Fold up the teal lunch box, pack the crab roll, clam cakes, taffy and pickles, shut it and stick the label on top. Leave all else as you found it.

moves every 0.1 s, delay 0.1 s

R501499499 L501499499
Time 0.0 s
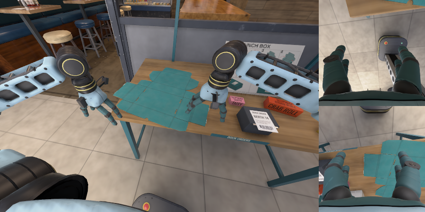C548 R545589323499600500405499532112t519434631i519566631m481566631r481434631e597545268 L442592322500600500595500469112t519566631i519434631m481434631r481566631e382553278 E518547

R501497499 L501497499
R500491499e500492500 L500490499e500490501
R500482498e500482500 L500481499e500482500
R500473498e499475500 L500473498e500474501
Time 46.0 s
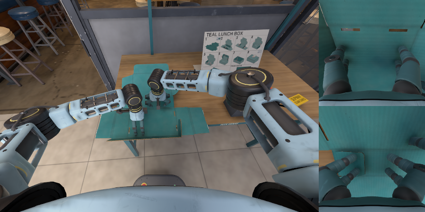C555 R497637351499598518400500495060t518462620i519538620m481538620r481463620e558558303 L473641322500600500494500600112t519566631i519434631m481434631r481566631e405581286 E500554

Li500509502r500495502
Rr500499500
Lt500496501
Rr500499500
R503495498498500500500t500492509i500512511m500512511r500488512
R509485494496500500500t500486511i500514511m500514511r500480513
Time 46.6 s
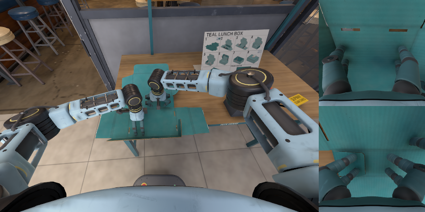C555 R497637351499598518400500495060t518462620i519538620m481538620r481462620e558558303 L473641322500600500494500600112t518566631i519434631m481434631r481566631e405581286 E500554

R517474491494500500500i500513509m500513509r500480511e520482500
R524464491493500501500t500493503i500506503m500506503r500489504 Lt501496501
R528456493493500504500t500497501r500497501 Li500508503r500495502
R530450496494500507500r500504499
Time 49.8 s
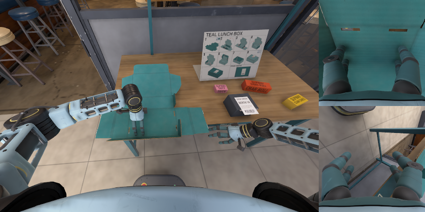C555 R580660309437577513425436516090t518447631i519553631m481553631r481447631e623561252 L472641322500600500494500600112t519566631i519435631m481434631r481566631e405581286 E500554

R499499501 Li500506503m500509503
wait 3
R488497500t500506500i500495500m500494500r500506500
R477494499t500510498m500490498r500510498 Li500506502
R469493498t500505500i500495500m500495500r500505500 Lm500508503
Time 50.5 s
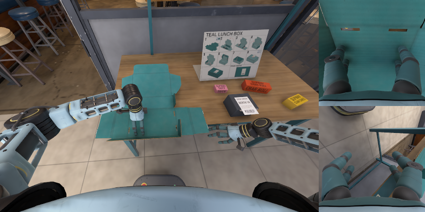C555 R578659310437577513425436516085t518450631i519551631m481551631r481449631e623561252 L472641322500600500494500600112t519566631i519434632m481435631r481566631e405581286 E500554

R469490499t500505499i500495500m500495499r500506499
R477480500500500499500i500495499m500497499r500503499
R485467501t500504500i500497500m500495500r500505500
R489458502500499498500t500507499i500492501m500490499r500511499 Li500506502r500496502
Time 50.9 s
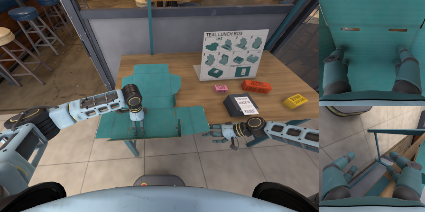C555 R569654309437577513425436516072t518457630i519545631m481543630r481456630e624560251 L472641322500600500494500600112t519566631i519434631m481434631r481566631e405581286 E500554

R489453504499498496500t500500499i500498498m500500499r500500499 Lm500508504
R485452506499495495500i500499498m500503499
R481453507499493494500m500507499
R476455511499491493500i500502499 Lt499498501m500507503
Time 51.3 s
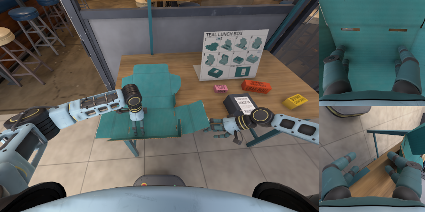C555 R565639310440579511422439514067t518458629i519541630m481541629r481458629e625556246 L472641322500600500494500600112t519566631i519435631m481435632r481566631e405581286 E500554

R472458516499490492500m500502500
R467462522499489491500i500503500e492492539 Lm500507502
R462467527499488490500i500503500
R458472528499489490500 Li500504502m500506502
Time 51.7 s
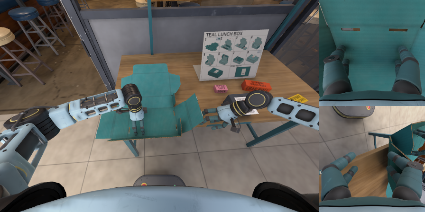C555 R556625315447585503415447504069t518457629i519542629m481544629r481457629e624554251 L472641322500600500493500600112t518566631i519435631m481435632r481566631e405581286 E500554

R457477527500491491500 Lm500506502
R461484520500494494500i500502500 Li500504502
R469490513500497496500 Li500504501m500506501
R481495506
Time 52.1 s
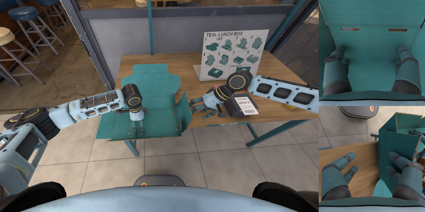C555 R542618323456590497410456495070t518457629i519543629m481543629r481457629e617551269 L472641322500600500493500600112t518566631i519434632m481435632r481566631e405581286 E500554

R491498502
Lt500498500
Lm500505502
R499500500
hold
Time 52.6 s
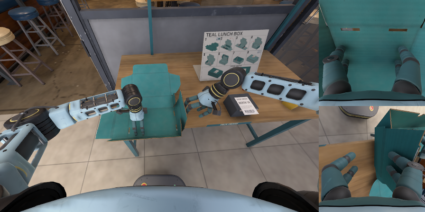C555 R539617324457590497410457495070t518457629i519543629m481543629r481457629e615550273 L472641322500600500493500600112t519566631i519434631m481434631r481566631e405581286 E500554

R499491500500502496500t500488502i500515501m500512502r500488502 Lt500498501
R500476500500504489500t500477502i500525501m500522502r500479503 Lr500495501
R500462500500506483500i500529498m500521501r500479501e490475511
R500454500499508479500i500525495m500513500r500487500
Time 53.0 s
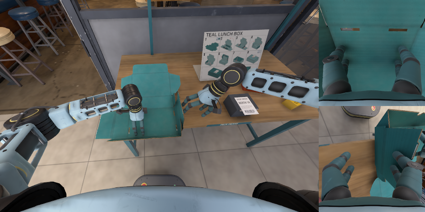C555 R539612324463593498407463498102t518441631i519558632m481558631r481443632e614549273 L472641322500600500493500600112t519566631i519434631m481434631r481566631e405581286 E500554

R497453498499512478500i500515496
R492457495498517479500i500506498 Lm500505503
R484467491497525483500i500494502
R475478487497533487500i500490504
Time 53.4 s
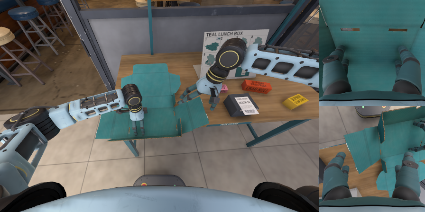C555 R539597323486599500402486513112t518434631i519576627m481566631r481434631e609538278 L472641322500600500493500600112t519566631i519434631m481434631r481566631e405581286 E500554

R468488483498540491500i500491503e471479520 Lt499498502m500505502r500496502
R465494481499543493500e469479519 Li500504502
R463499481499544495500e468481518
R461503480499544497500e468485517 Lt500498501r500496502
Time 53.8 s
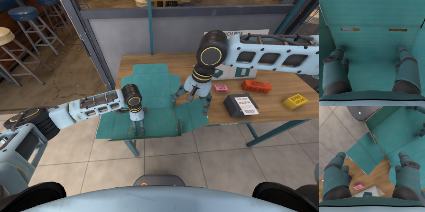C555 R529593317498600501417498556112t518434631i519567631m481566631r481434631e600531285 L472641322500600500493500600112t518566632i519434631m481434632r481566631e405581286 E500554

R460508480500544500500e468490516
R461513481500545501500e469492514
R463525482500542501500 Lt500498500m500504501
R465541483500536501500
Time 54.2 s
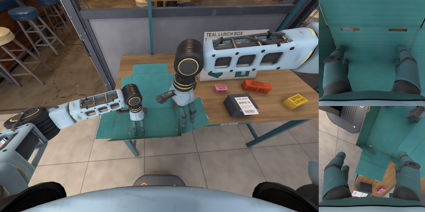C555 R516596311501600500457500590112t518434631i519566631m481566631r481434631e589526291 L472641322500600500493500600112t519566632i519434631m481434632r481566631e405581286 E500554

R469556486500529501500
R475566489500522502500e468523519
R483566492500515502500
R491559495
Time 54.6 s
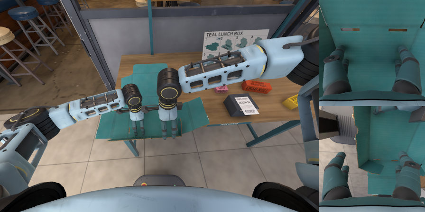C555 R506615306501600500489500599112t518434631i519566631m481566631r481434631e576530297 L473641322500600500493500600112t519566631i519434631m481434631r481566631e405581286 E500554

R497545500
R499530506
R500519511
R500513513
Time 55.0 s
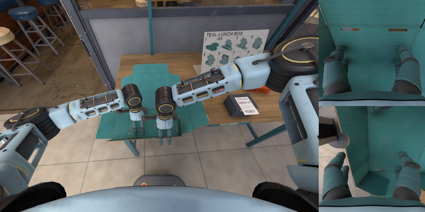C555 R504629307500600500494500600112t518434631i519566631m481566631r481434631e571538301 L472641322500600500493500600112t519566631i519434631m481434631r481566631e405581286 E500554

R499515509
R499522500 Li500503501
R500525495e491511503
R500523494 Lm500503501
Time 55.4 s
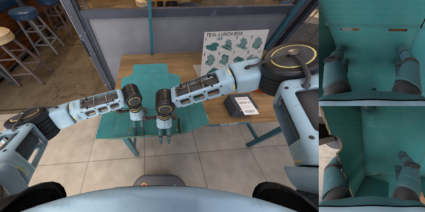C555 R504635309500600500493500600112t518434631i519566631m481566631r481434631e570542302 L472641322500600500493500600112t519566631i519434631m481434631r481566631e405581286 E500554

R500519497
R500517498
R501513500 Lr500496501
hold
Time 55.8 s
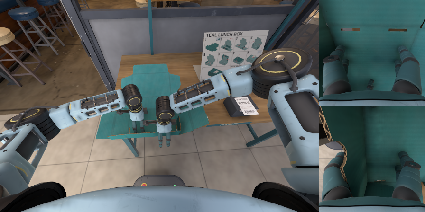C555 R504642308500600500493500600112t518434631i519567631m481567631r481434631e568546303 L472642322500600500493500600112t519566631i519434631m481434631r481566631e405581286 E500554

Rr500501501
Rt501500501i500498501m500498501
Li500503501
Rm500497501
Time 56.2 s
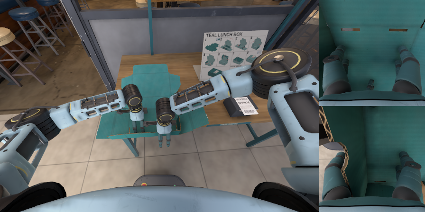C555 R504642308500600503494497600112t519434631i519567630m481568631r481434632e568546303 L472642323500600500493500600112t519566631i519434631m481435631r481566631e405581287 E500554

Ri500497501 L499506499t500493501i500508500m500508501r500491501
L499491499t500487500i500513500m500513500r500486500
Rt500500499m500497501 L498473499500499499500
Rr500500499 L491456502499494496500t500488500i500513500m500512500r500488500
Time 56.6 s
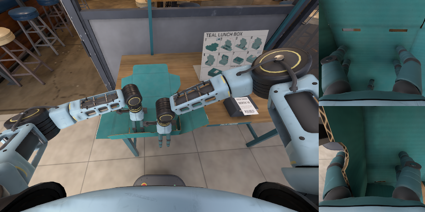C555 R504642308499600503494497600112t519434632i519566631m481567631r481435632e568545303 L472640322500600500493500600100t519558631i519442631m481442631r481558631e405581286 E500554

Rt499500499i500498501 L482450504497487492500t500488500i500512500m500511500r500488500
Rm500498501r500499499 L472458505495477487500t500488494i500512494m500511495r500488493
L465468507493469482500t500489489i500512489m500511490r500488489
L460477508492464479500t500491497i500512500m500512500r500488500
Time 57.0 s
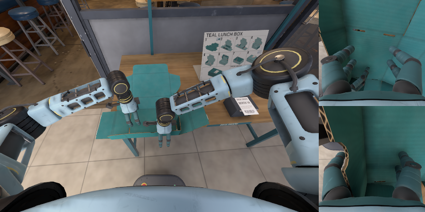C555 R504642308499600503494497600112t518434631i519566631m481566631r481434631e568545302 L466625323511599498476505597070t519543628i519457629m481456629r481543628e398576283 E500554

Ri500498502m500497502 L457481509491462478500t500481496i500529493m500530495r500472494
L457484511491462477500t500498498i500502498m500504497r500497498
L459487514492462477500t500492496i500513494m500514494r500487494
L463491517492463478500t500488494i500519490m500520490r500481490
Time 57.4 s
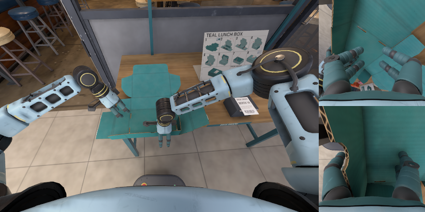C555 R504642308499600503494497600112t518434631i519566631m481566631r481434631e568545303 L453618326538592499440525576042t519531623i519473624m481473625r481527624e385572270 E500554

L467495520492465480500t500504500i500493500m500493500r500507500
L471498524493468482500t500501499i500499499m500498499r500501499
R501506500i500497500 L475501527494472484500t500515501i500479501m500478500r500521501
Rm500497501 L480505529495475485500t500509499
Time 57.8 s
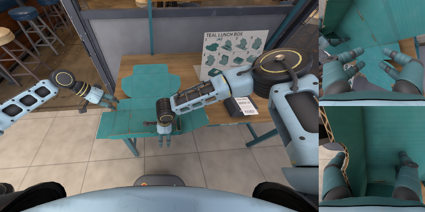C555 R504642308499600503494497600112t518434631i519566632m481566631r481434631e568545303 L442616334557581511424548544037t519529621i519476621m481476622r481524621e379569259 E500554

L483507530496476486500m500488498
Rr500499501 L486509531496477487500i500494499e502505503
Ri500498501 L488510531496478488500
Rt501499501 L490512531496478488500
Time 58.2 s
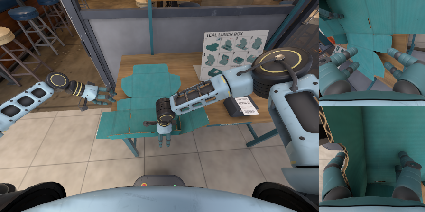C555 R504642308500600503494497600112t518434631i519566631m481566631r481433631e568545303 L436618344565572524424562520059t519538620i519463620m481462620r481537620e379570258 E500554

Rr500501500 L492515530496479488500
L495518527497482490500
Rt500501500 L498521524498487493500
Rr500501500 L501523520499493496500
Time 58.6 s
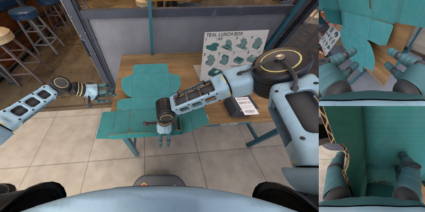C555 R504642308500600503494497600112t519433632i519566631m481566631r481434631e568545303 L433623355568564536431573499060t519538620i519462620m481462620r481538620e381573261 E500554

L503525517
Rm500496501 L505525514500499500500
Rr500500499 L506523511
L505516507
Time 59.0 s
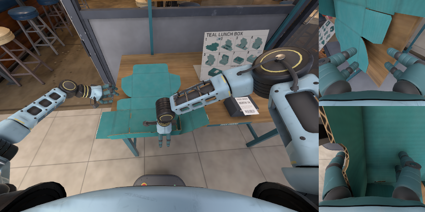C555 R504642308500600503494497600112t519434631i519566631m481566631r481435632e568545302 L434631361568562538434575496060t519538620i519462620m481462620r481538620e385579265 E500554

hold
Ri500497502
Rt499500499r500499500
hold
hold
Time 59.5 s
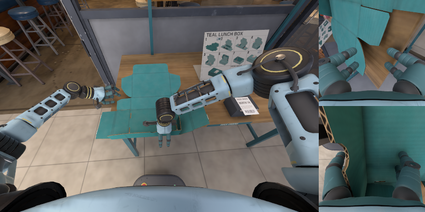C555 R504642308500600503494497600112t519434631i519566631m481566631r481434631e568545302 L434634362568563538433574496060t519538620i519462620m481462620r481538620e388581267 E500554

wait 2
L501500501
Ri500497501m500496502
L501501501
Rt500500501r500501501
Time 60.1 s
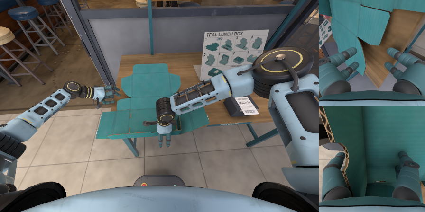C555 R504642308499600503494497600112t518434630i519566631m481566631r481433631e568545302 L434634362568563538433574496060t519538620i519462620m481462620r481538620e388581267 E500554

hold
Rt501500501
hold
L505500501
L514501501500499500500
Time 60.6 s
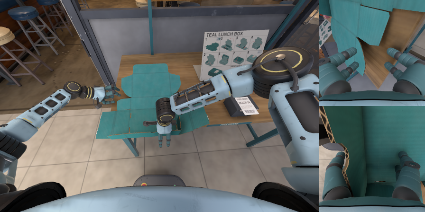C555 R504642308499600503494497600112t519434631i519566631m481566631r481434631e568545302 L434634362568563538433574496060t519538620i519462620m481462620r481538620e388581267 E500554

Rm500496502 L521501502
L526501502
L524501502
Rt500501499 L521501501e503500506
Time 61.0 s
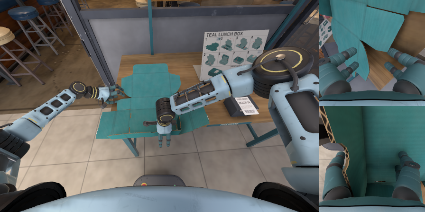C555 R504642308499600503494497600112t519434632i519566631m481566631r481434632e568545302 L441635363567563539433574496060t519538620i519462620m481462620r481538620e389582268 E500554

L516498500499501501500
Rr500500499 L510494499499501504500
L507490496497502508500
Rt500499500i500497501r500499499 L507486494496503512500
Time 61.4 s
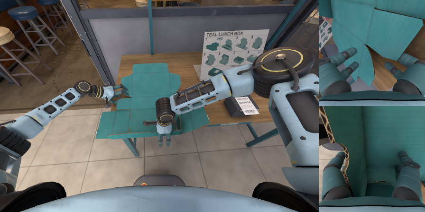C555 R504641308500600503494497600112t519435631i519566631m481566631r481434631e568545302 L446633363566565538431573495060t519538620i519462620m481462620r481538620e390581270 E500554

L510484491494504516500
L514484489493505520500
Rt499500501 L519485486491505523500
L523487484489505526500
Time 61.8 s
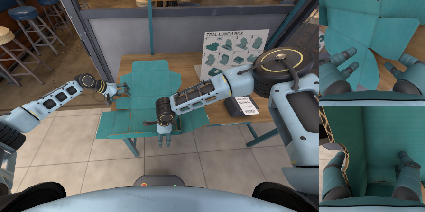C555 R504641308500600503494497600112t519434631i519566631m481566631r481434631e568545302 L450629359554579530419558495060t519538620i519462620m481462620r481538620e389576273 E500554

L528490483487505528500
L533493482486505529500
Rr500500501 L536496483488503527500
L537499484491502524500
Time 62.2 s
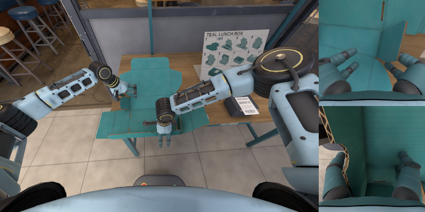C555 R504641308500600503494497600112t518434632i519566631m481566631r481434631e568545302 L458626353527595515404528494061t519539620i519462620m481462620r481538620e396571283 E500554

L537504486495501520500
Rt501500499 L536509490497500517500e540497524
L534513495500500512500e536499519
Rm500496501 L530517500503500508500
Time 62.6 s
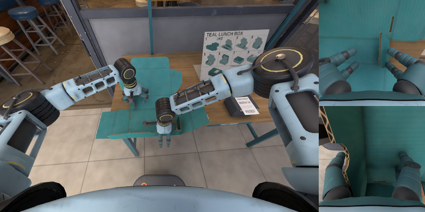C555 R504641308500600503494497600112t518434631i519566631m481566631r481433631e568545302 L470628349504600509400505493060t519538620i519462620m481462620r481539620e409570293 E500554

L522515503
L513510502503500501500r500498499
hold
Rr500501500 Lr500498499
